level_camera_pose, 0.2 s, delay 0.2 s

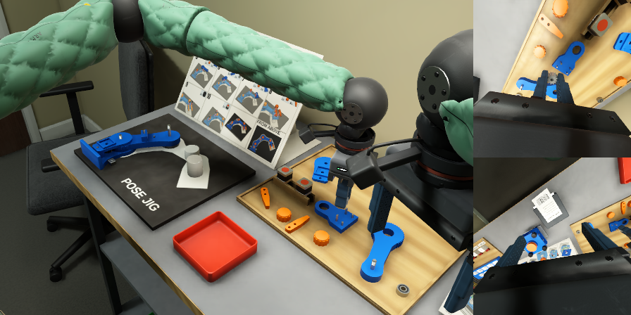R 196 364 325, 0 100 0, -42 0 91, 110. L 213 558 651, 1 100 0, 47 -1 88, 18. Base. Camera 663, 0 58 81, 100 -1 0
R549591331500600500458500591110 L553639413501600500547499588018 B500500500

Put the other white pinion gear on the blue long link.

L529640430500600500533500594000
